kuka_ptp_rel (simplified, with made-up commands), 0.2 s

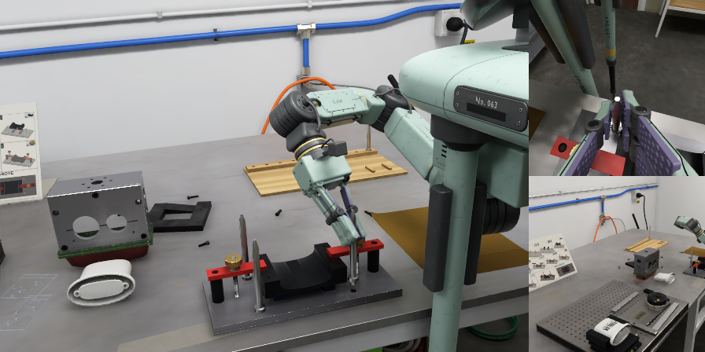R joints 6 106 -67 128 -21 79 -68, 209 255 134, -69 -18 -71, -25 97 0, 11. Torso joints 615. Base. Camera -461 563 516, 91 -22 -35, -25 -97 -6

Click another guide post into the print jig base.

PTP_REL {A1 0.36, A2 0.33, A3 -0.68, A4 0.35, A5 0.00, A6 -0.46, A7 -0.78}
GRIP(0.0)
SET_torso({t1 -0.8})
